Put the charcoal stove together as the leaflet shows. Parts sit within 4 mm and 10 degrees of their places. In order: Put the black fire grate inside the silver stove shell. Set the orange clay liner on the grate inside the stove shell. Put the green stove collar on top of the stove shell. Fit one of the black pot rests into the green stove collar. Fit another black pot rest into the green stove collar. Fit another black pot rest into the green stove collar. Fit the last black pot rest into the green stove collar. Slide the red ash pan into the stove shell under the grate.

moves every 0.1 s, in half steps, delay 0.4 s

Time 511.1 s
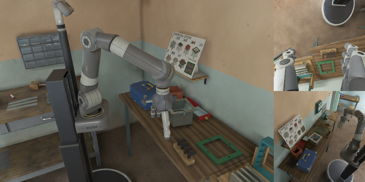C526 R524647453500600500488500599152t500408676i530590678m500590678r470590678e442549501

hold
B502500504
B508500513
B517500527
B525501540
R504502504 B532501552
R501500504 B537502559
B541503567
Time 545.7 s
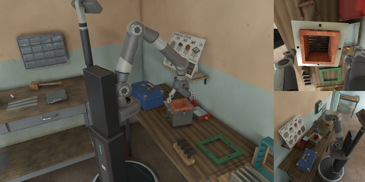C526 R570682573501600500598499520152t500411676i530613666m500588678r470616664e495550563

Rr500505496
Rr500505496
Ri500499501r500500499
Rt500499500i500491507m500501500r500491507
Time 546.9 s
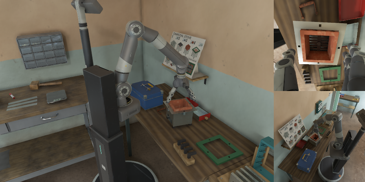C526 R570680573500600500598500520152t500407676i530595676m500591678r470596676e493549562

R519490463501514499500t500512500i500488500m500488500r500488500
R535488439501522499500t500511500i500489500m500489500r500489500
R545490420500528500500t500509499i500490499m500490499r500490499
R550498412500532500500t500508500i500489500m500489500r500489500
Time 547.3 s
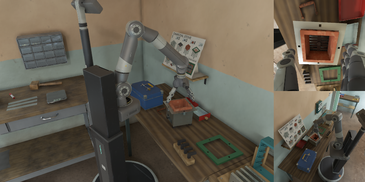C526 R570680572500600500598500519152t500407676i530591678m500591678r470591678e493549562

R553508409500534500500t500507500i500489500m500489500r500489500
R550516409500536500500t500507500i500489500m500488500r500489500
R552522410500536500500t500507500i500489500m500489500r500489500
R550528412499534499500t500507500i500489500m500489500r500489500
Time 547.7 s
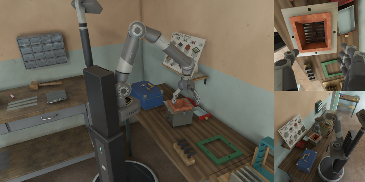C526 R578678558501600500600499501131t500421676i530575678m500575678r470575678e497550560

R550532412499534499500t500508499i500489500m500488500r500489500
R549534413500536497500t500509499i500489500m500488500r500489500
R549536416499534496500t500510500i500488500m500488500r500489500
R549536416497534497500t500510500i500488500m500488500r500488500
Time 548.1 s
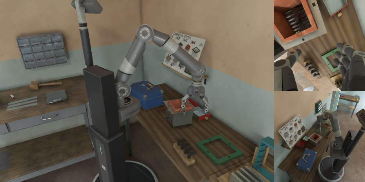C526 R590682538500600500597500474109t500429677i530562678m500561678r470562678e509556559

R549538416499536499500t500511500i500488500m500488500r500488500
R549540416500534497500t500511500i500495500m500495500r500490500
R549540416499534496500t500510500i500495500m500495500r500495500
R549540416497534497500t500511500i500496500r500497500
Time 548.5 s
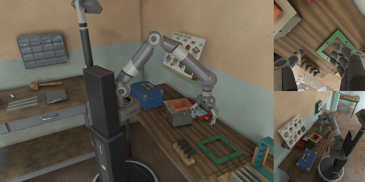C526 R601690519501600500586499450086t500438676i530548678m500548678r470549678e524564554

R549540416499534499500t500512500
R549542416500534497500t500502499m500498499r500497499
R546544419499534496500t500510498i500493499m500493499r500493499
R545548426497530497500t500501500i500499500m500499500r500499500
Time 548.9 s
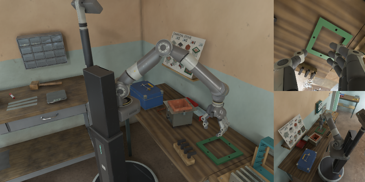C526 R611698500501600499570499428067t500449676i530540678m500539678r470539678e538577547

R540548436497526497500t500510499i500496499m500496500r500496500
R526544456499518499500t500502500i500503500m500503500r500503500
R513534479500510497500t500501500
R506516494m500503500r500503500
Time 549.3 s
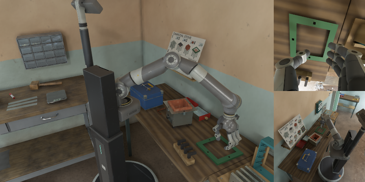C526 R622708481501600498549498413053t500458675i530535678m500535678r470535678e549594537

hold
hold
hold
hold
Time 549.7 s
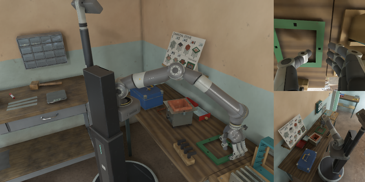C526 R627717473501600498538498407051t500462675i530536678m500536678r470536678e554609530

hold
R500512500t500504500i500495500m500496500r500495500
R497524500499500501500
R497528500m500496500
R500522500t500504500i500495500m500496500r500496500
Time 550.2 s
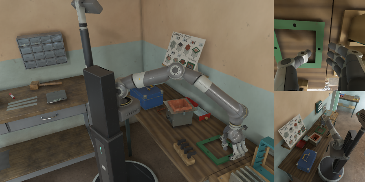C526 R627717473502600498538497408052t500461675i530537678m500537678r470537678e554609530

R500512500t500504500i500496500m500496500r500496500
R500504500i500496500m500496500r500496500
Rt500504500i500496500m500496500r500496500
Rt500504500i500496500m500496500r500496500
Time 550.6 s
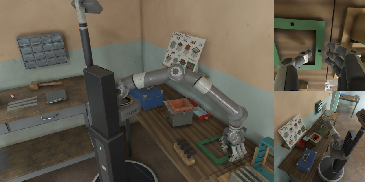C526 R627721473501600497538497408046t500464675i530533678m500533678r470532678e554611530

Ri500496500m500496500r500496500
Rt500504500i500496500m500496500r500496500
Ri500496500m500496500r500496500
Rt500504500i500496500m500496500r500496500
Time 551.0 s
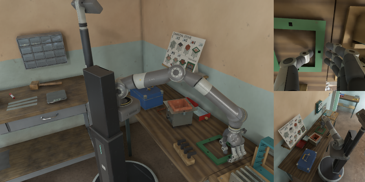C526 R627723473501600497538497408038t500468675i530528678m500529678r470528678e555612529

Ri500496500m500496500r500496500
Rt500503500i500496500m500496500r500496500
Rt500503500i500496500m500496500r500496500
Rt500503500i500496500m500496500r500496500
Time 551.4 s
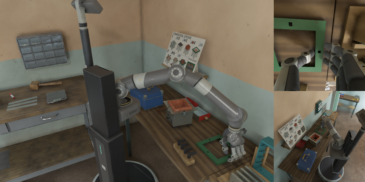C526 R627723473501600497538497408029t500472675i530523678m500524678r470523678e555612529

Rt500503500i500496500m500496500r500496500
Rt500503500i500496500m500496500r500496500
Rt500503500i500496500m500496500r500496500
Rt500503500i500495500m500496500r500495500
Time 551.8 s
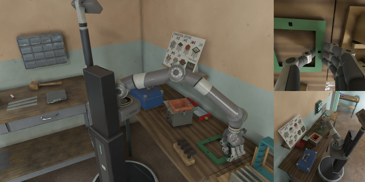C526 R627723473501600497538497408021t500475675i530519678m500520678r470519678e555612529

Rt500503500i500495500m500496500r500495500
R499502501t500503501i500495500m500496500r500495500
Rt500503501i500495500m500496501r500501500
Rt500504501i500500499m500496501r500501500
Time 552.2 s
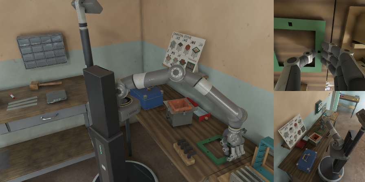C526 R627723473501600497538497408014t500479675i530515678m500515678r470515678e555612529

Rt500505500i500501499m500500499
Rt500505500m500501499
Rt500504498i500497499m500495498r500497499
Rt500513494i500491497m500489497r500492497
